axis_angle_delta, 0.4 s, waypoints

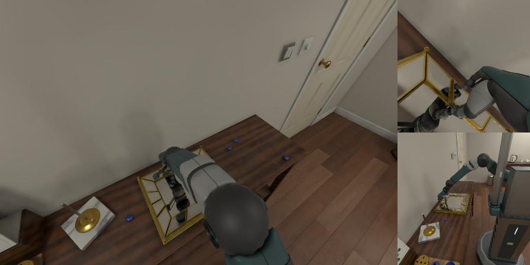R 86 678 828, 4 -4 -100, 0 100 -4, 30, tips 15 16 125, 15 75 125, 6 45 62. Base. Head 57 46. Camera -16 241 1514, 38 59 -72, 84 -54 0

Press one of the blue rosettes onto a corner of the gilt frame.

position: -0.1 0.0 0.0; rotation: -0.89 0.31 -0.34 0.5; gripper: 3.6; thumb: 0.0 -0.4 0.0; index: 0.0 0.7 0.0; middle: 0.0 -0.1 0.9
base: 0.0 0.0 0.0
head: -0.1 0.0
